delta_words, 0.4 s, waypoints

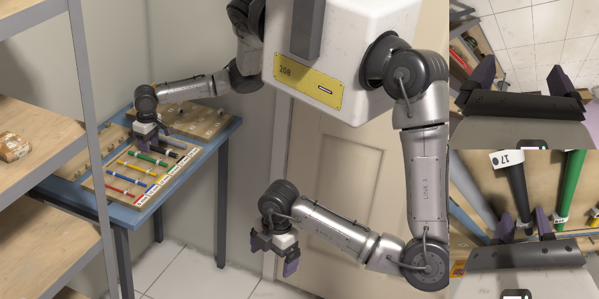R -235 1070 1572, 0 100 1, -47 0 -88, 40. L 132 971 960, 0 100 0, 66 0 -75, 94. Base. Camera 1903, 1 57 82, 100 -2 0

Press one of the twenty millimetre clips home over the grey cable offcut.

R right 12 up 27 away 11 open 4 L right 0 B500500500
